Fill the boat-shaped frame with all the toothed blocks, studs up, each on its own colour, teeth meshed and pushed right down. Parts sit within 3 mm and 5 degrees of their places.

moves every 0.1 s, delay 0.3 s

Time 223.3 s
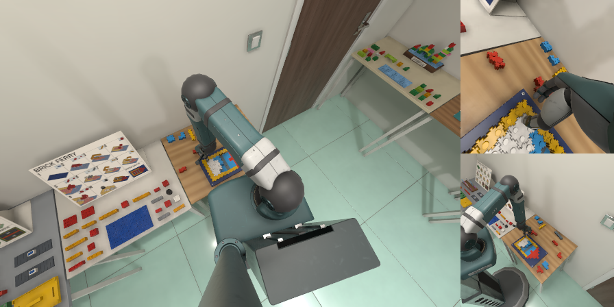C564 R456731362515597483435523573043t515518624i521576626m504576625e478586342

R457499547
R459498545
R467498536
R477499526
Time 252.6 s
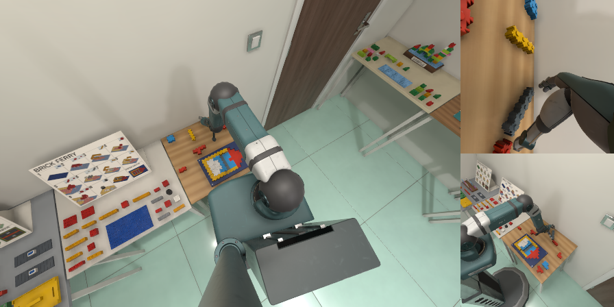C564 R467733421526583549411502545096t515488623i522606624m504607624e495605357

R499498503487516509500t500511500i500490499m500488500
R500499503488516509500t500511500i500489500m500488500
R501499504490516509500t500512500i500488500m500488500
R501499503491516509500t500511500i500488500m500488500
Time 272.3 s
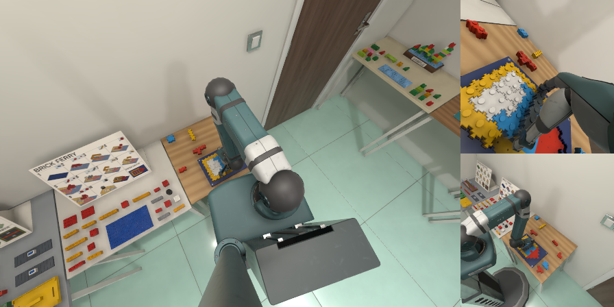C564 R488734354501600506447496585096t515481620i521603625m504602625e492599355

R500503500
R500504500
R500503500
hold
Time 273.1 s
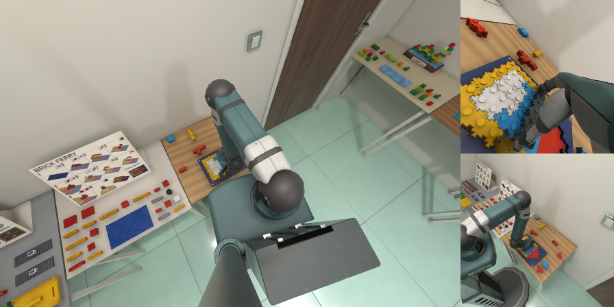C564 R489735354501600506448496585096t515481620i521603625m504602625e492601355

Rt500501500i500498500m500499500
Rt500499499i499498500m500501500
Rt500497498i500501500m500503500
Rt500495497i500506498m500505500
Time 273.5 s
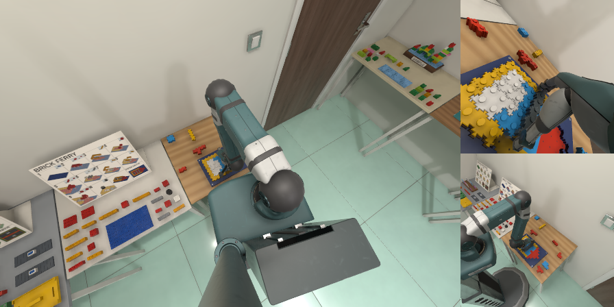C564 R489735354501600506448496585096t515481620i522606624m504603625e492601355

R500501500t499491493i500517490m500515493
Rt501495496i500515491m500516492
Rt500501500i500508494
R500498500t502503502i500502499m500503498
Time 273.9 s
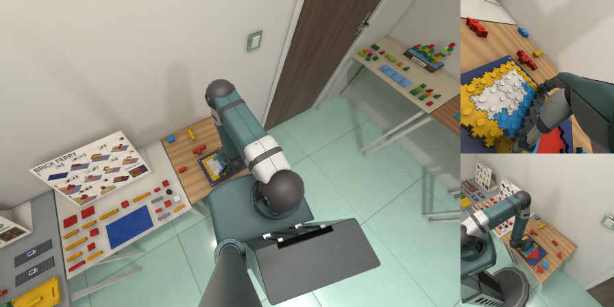C564 R489736354501600506448496585096t515476617i521609623m504609624e492601355

R500489500t501502502i500499501m500498501
R501481499500499499500t501501501
R508482495501494494500t499501500
R515489490502488489500
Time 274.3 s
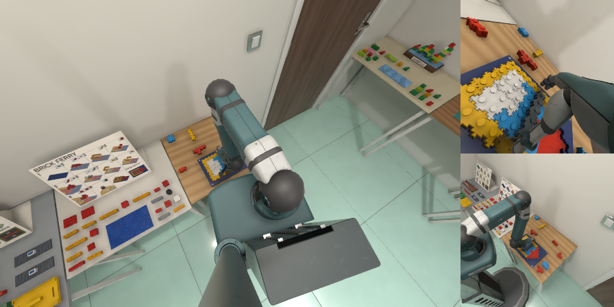C564 R489734354501600506448496585096t516476617i521618617m504619618e492599355

R519495487502485486500
R520498486501484486500
R520500486501483486500
R519501487501484487500
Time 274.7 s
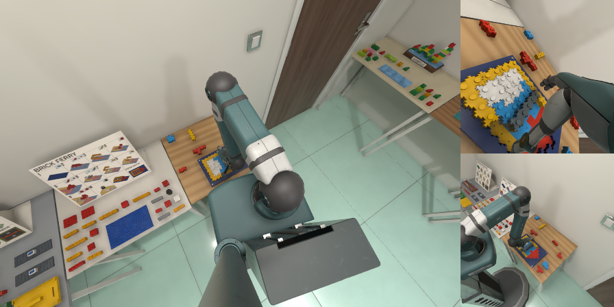C564 R494729350513599509436502576096t516477617i521617618m504617619e494593355

R512505491500490492500
R505508497
R501510500
R500510501500500500500
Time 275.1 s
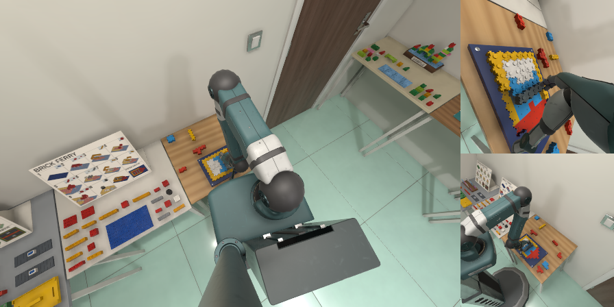C564 R502729345528595514423513562096t516477617i521617618m504617619e495594356

R500511500
R500511500
R500511500
R500509501m501500500
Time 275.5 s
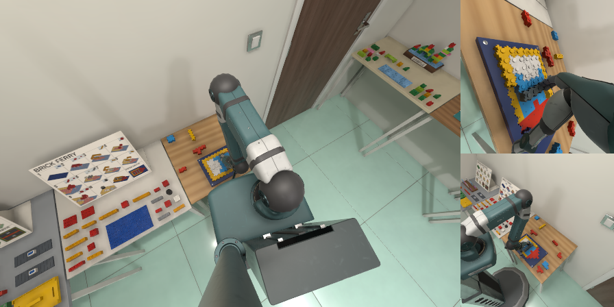C564 R502733346528595515422514561096t516477617i521617618m504617619e495598356

R501508501m502501500
hold
Rm504502500
Ri504501500
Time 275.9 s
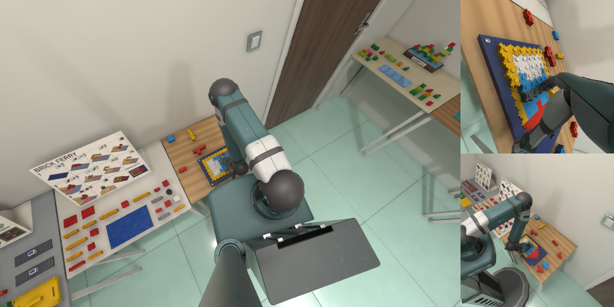C564 R501736345527595516422511562096t515477617i519617618m501616619e494602357

R503506503m505503499
R503504503t500503502i503495503m504496503
R503497503t500511506i502489507m503490506
R503489503t500511506i502488507m502490506
R503484502t500509505i501492504m500495503
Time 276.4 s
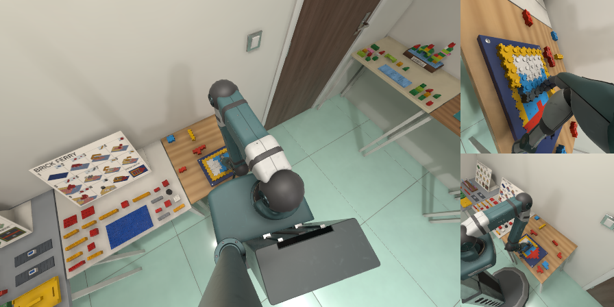C564 R501736345526595517422510562096t515477617i519616618m501616619e494602357

R500482503498500499500t500503502i500500499m500496501
R488484512498502501500t500503501m500497500
R476487522498503504500t500504501i500497501m500498501
R465494531497504505500t500502501i500498501m500498501
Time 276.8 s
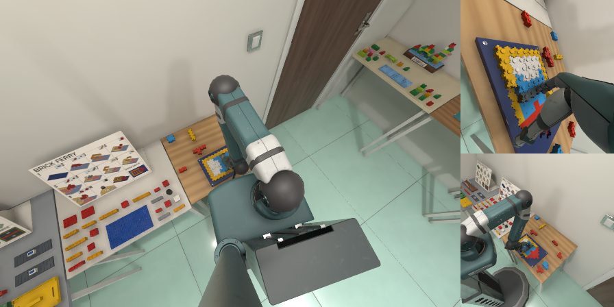C564 R502731345528595515422513562096t515488623i521605625m504607625e495594356

R459500535496505506500m500499500
R456503537496507507500
R455503537497507507500
R454503539497507507500
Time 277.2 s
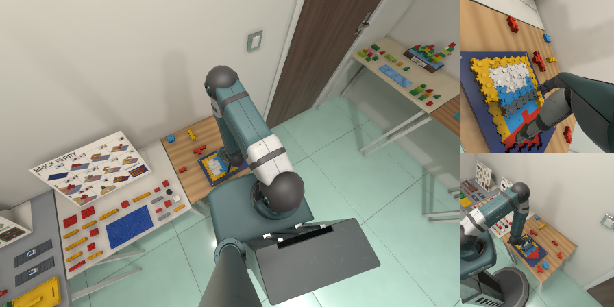C564 R490727356523597510425511565096t515490624i521602625m504604626e492586352

R452504540497508508500
R453504539497509508500
R455504537498508508500
R457504536498508508500
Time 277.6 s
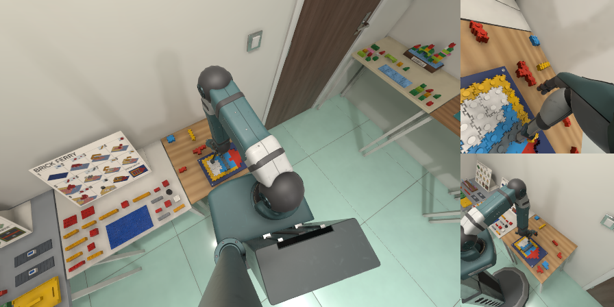C564 R471729372514599503431508572096t515491624i521603625m504603625e487586349

R456503536498509508500
R455504537498509509500
R456504537499509509500
R466503530499507507500
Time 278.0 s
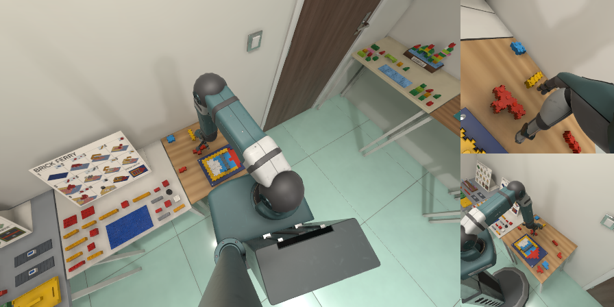C564 R452731387503600498440504580096t515491624i521603625m504603625e484593348

R478502519500505505500
R489501509
hold
hold
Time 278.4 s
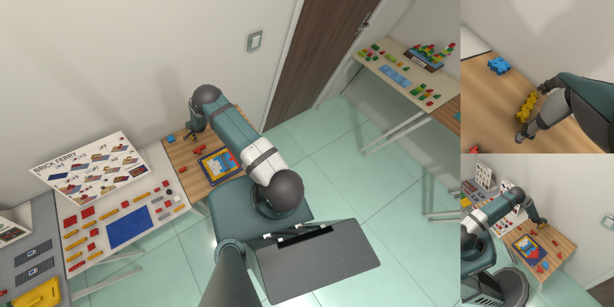C564 R435732401493600495450501586096t515491624i521603625m504603625e482602348

R501500499500500500500
hold
hold
hold
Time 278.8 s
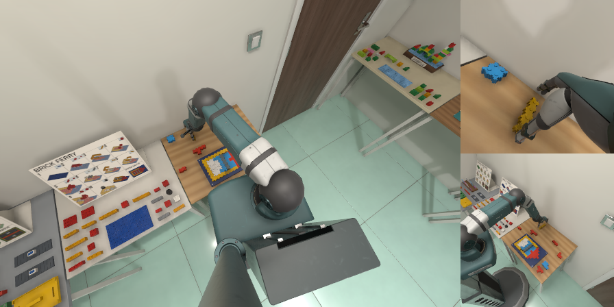C564 R433732403491599496451499587096t515491624i521603625m504603625e481603348

hold
R500508500
R500516500
R500519501
R501516501
R501509500
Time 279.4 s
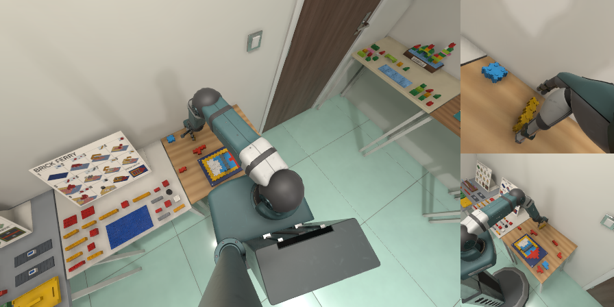C564 R433734402491599495451500587096t515491624i521603625m504603625e481606348

hold
hold
hold
Rt500505500i500496500m500495500
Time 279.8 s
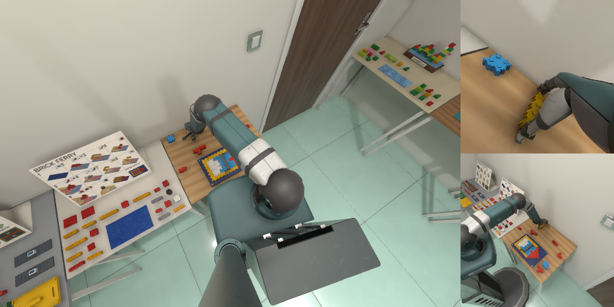C564 R433740403491599495451499587096t515491624i521603625m504603625e481610348

hold
Rt500503500m500499500
Rt500505501i500497501m500498501
R501500500498505504500t500501500i500499500m500499500
R502500501495513509500m500498500
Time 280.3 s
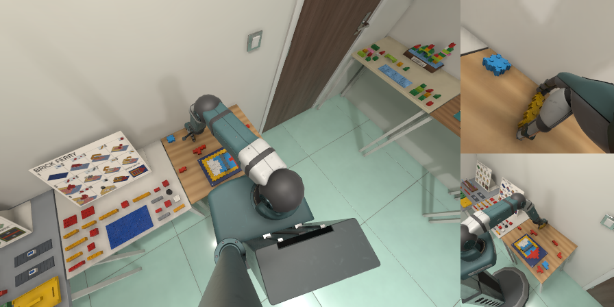C564 R434740403491599496451499587088t515495624i521599625m504599625e481610348

R503501501493522516500t500499500
R505502500492528522500m500499500
R506503499494530527500
R506503499497527530500
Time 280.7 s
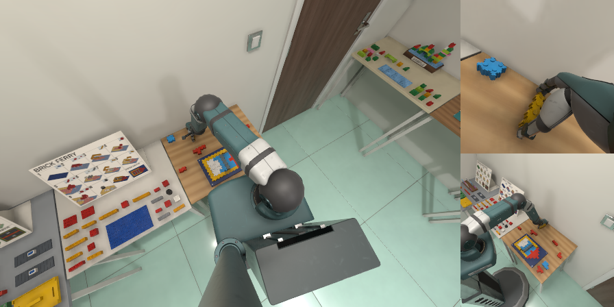C564 R434740403477597493467499594087t515496624i521598625m504599625e482611349

R505503498499523529500
R505502498501517526500
R503501498502511519500i500499500m500499500
R502501499
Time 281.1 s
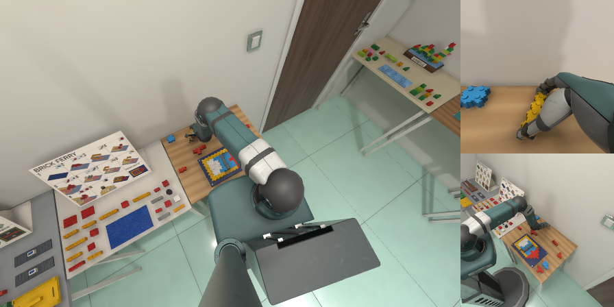C564 R434740403439579503506500600088t515495624i521598625m504598625e483617349

R500501500501501502500
Rt499502500
R500500500t499502500
hold
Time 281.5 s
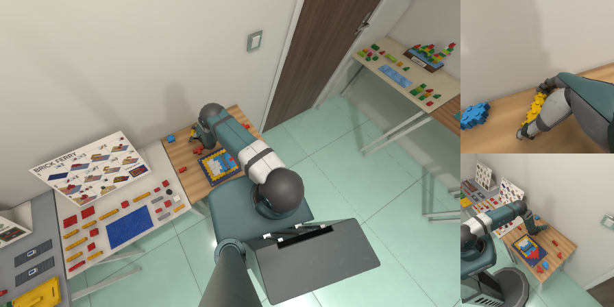C564 R435740402427568511515500599088t516495624i521598625m504598625e484621349

Rt499495500i500502501m500506501
Rt499494499i500503500m500507500
Ri500506499
Rt501499500i500504499m500502500
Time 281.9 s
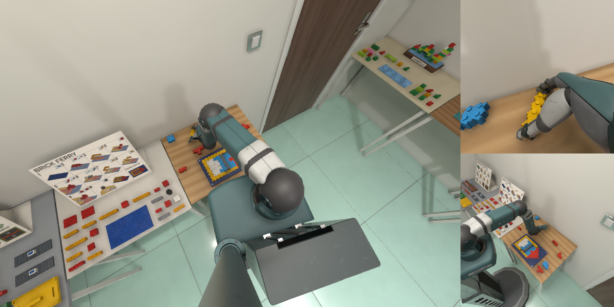C564 R435740402428568511515500599090t515494624i521599625m504599625e484621349

R500496500
R500489500m500499500
R500484500i500499500
R500482500
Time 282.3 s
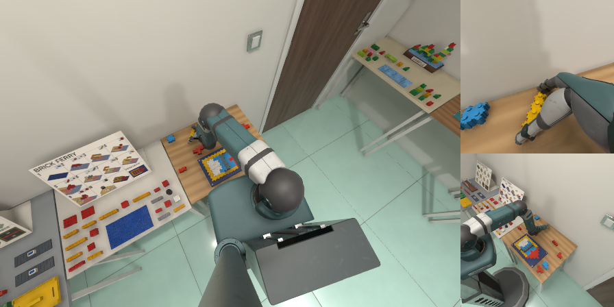C564 R435739402428568511515500599096t515490624i521605625m504605626e484621349

R500486500
R499493500
hold
hold
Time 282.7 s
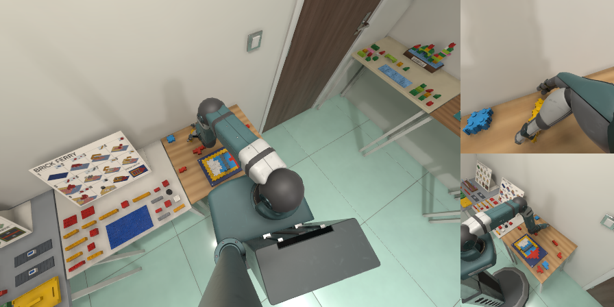C564 R435733403428568511515500599096t515490624i521603625m504604625e484614350

hold
R499499500499496492500t500514501i500485501m500488500
R498498500498491483500
R496497501498484475500t500512500i500487500m500488500
R495497501498478470500t500509500i500490500m500488500
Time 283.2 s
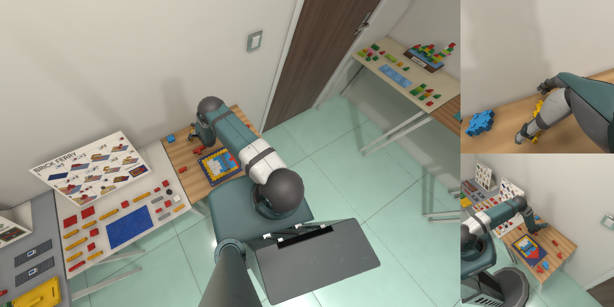C564 R435733402428569511515500599096t515490624i521603625m504603625e483613350

R495496500500475471500t500511500i500489500m500488500
R496497499502474474500t500512500i500488500m500488500
R496499498503474478500t500510500i500488500m500488500
R496499498504474480500t500509500i500495500m500489500
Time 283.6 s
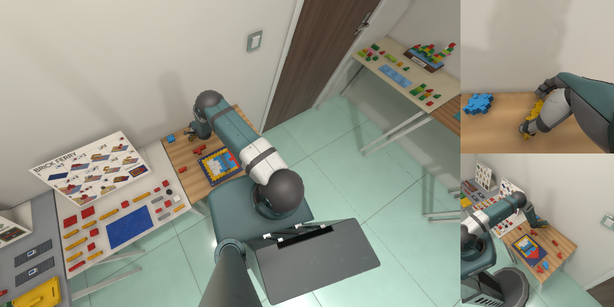C564 R434732402458591494489502599064t516506625i521585626m504587626e483604349

R496500497506473482500t500508500i500495500m500495500
R496500496507473484500t500503500m500497500
R497500496508474486500t500500499i500498500
R498500496508475488500t500505499i500495499m500497499
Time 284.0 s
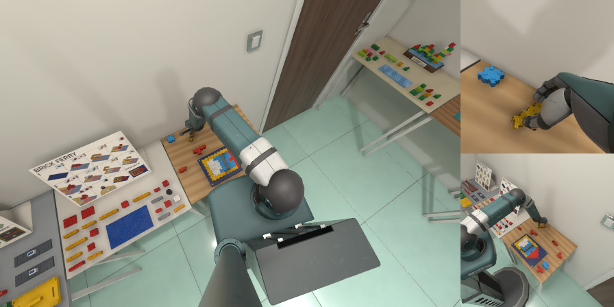C564 R434732401492599490454506589039t515519625i521573626m504572626e481603348

R498500495509475488500t500502500i500499500m500499500
R498501494511474489500
R499501494513473490500
R500501494515472490500i500501500
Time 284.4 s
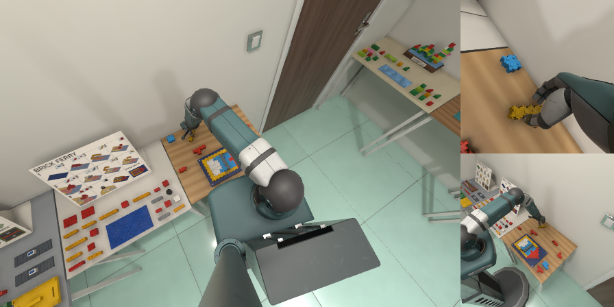C564 R434732400514599502425509566031t516523624i521569625m504570625e479602346

R500501493518472491500
R501502493520472492500
R501502494518477494500
R501502496514484496500
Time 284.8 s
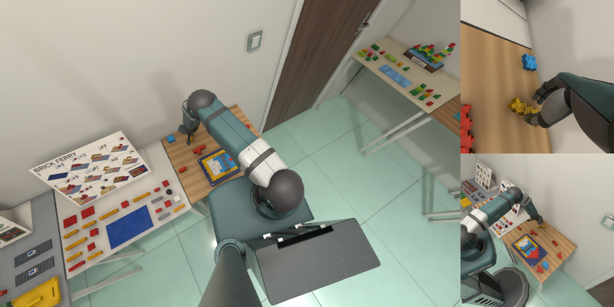C564 R433733399523593530407512534032t515523625i521570625m504570625e477602344

R501501498508492498500
R501501499503497499500
hold
hold
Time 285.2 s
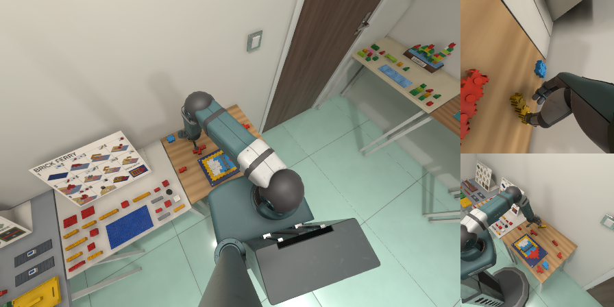C564 R434733397517581557401515509032t515523625i521570625m504570625e476603343

hold
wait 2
R501508499501499500500
R501515499502499500500
R502519499502499500500
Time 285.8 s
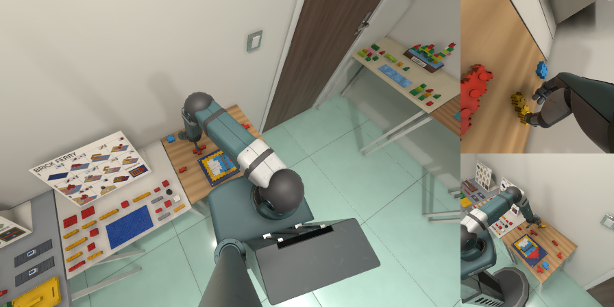C564 R434733397517580558401515508032t515523625i521570625m504570625e476603343

R501516499502499500500
R501509499
R500503499
hold
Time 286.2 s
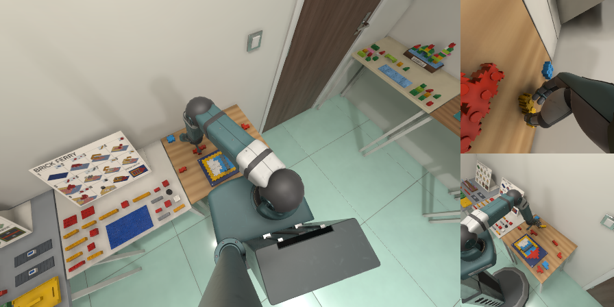C564 R434740397516578560401515506032t515523625i521570625m504570625e476609344

hold
Rt500506500i501496500m500495500
hold
Rt500502500i500498500m500498500
Rt500505499i500497500m500498500
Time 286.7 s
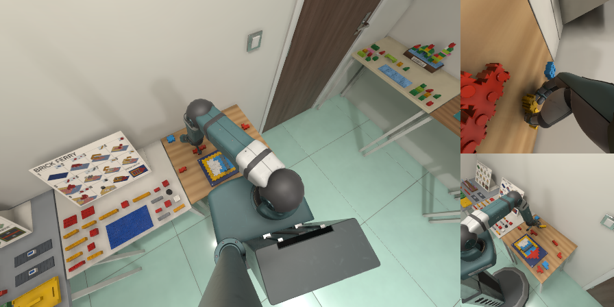C564 R434740397515578560401514506030t515524625i521569625m504570626e475610343

R501500501497504501500
R500499503490511504500m500498499
R500498504484520508500t500503499i500497499
R500498505481527513500
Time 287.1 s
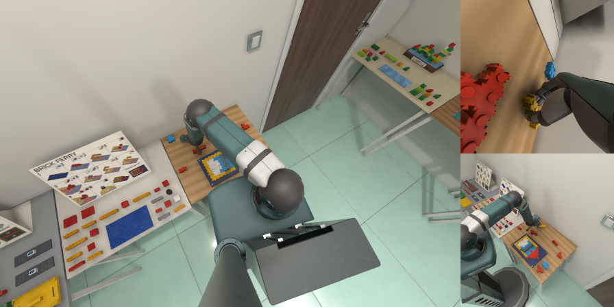C564 R434740397516579559401514508021t515529624i521566625m504566626e476610344

R500497505480532516500m500499500
R502497505481535519500
R502497504484532519500
R502498503488527517500
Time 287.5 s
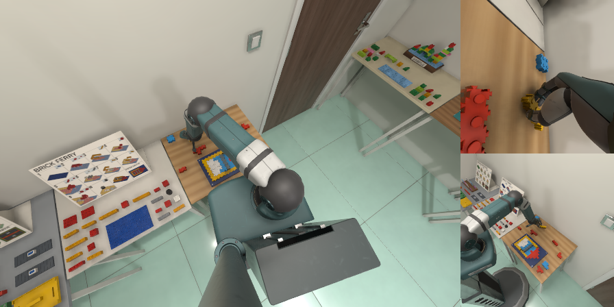C564 R434740398517594530409504541020t515530624i521565625m504565625e477609345

R502499502492518512500
R502500501497509506500
R501500500
R500500500500500500500
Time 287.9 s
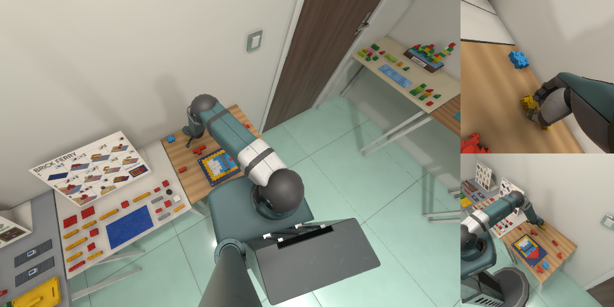C564 R434739398501600508431495573019t515530624i521565625m504564625e479608347

hold
hold
Rt500501500i500499500
Rt499500500i501500500
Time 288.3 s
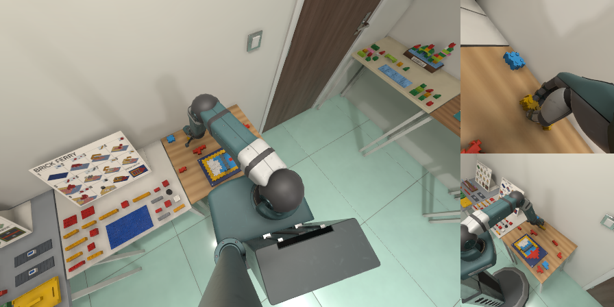C564 R434739398500600507433494574019t515530624i521565625m504564625e479608347

Rt500498500i500502500m500502500
Rt500499500i500501500
hold
Rt500499500m500501500
Rt500498500m500501500
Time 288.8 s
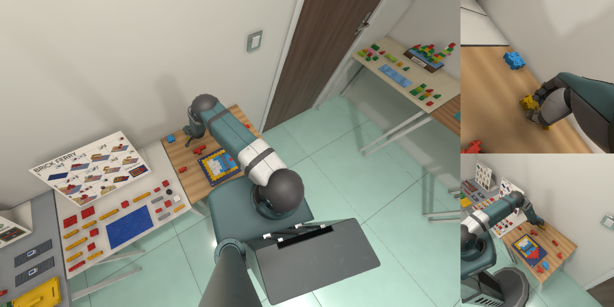C564 R434739398500600507433494574021t515529624i521566625m504565625e479608347

Ri500501500
R500500502499502501500
R500500503
hold
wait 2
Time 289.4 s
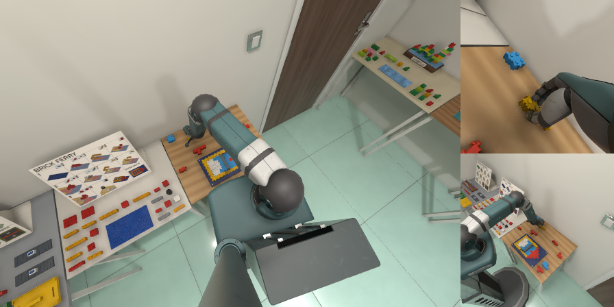C564 R434740399499600506434494575025t515527624i521567625m504567625e480609347

Rt501504501i500496501m500495501
hold
Ri500496500
Rt500504500i500496500m500494499
Rt501506499i500496500m500493499
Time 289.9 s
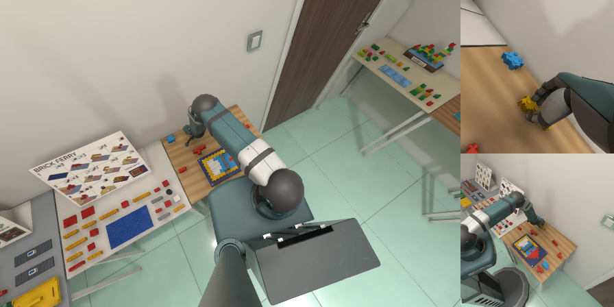C564 R434740399499600506434494575020t515529625i521565626m504564626e480609347

Rt501508498i500496500
Rm500493498
Rt500507498m501491497
Rt499508498m501491496
